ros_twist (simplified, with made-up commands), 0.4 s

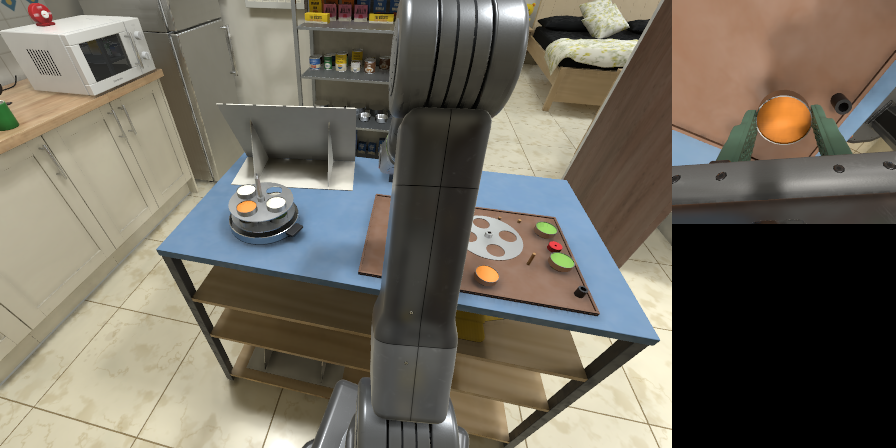R 507 65 69, 0 0 -100, -73 -68 0, 52. Base. Camera -90 31 616, 70 28 -66, 37 -93 0

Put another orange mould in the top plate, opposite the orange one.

twist: {linear: {x: 0.020, y: 0.224, z: 0.092}, angular: {x: 0.01, y: 0.00, z: -0.09}}
gripper: {position: 0.043}
cmd_vel: {linear: {x: 0.000, y: 0.000}, angular: {z: 0.000}}
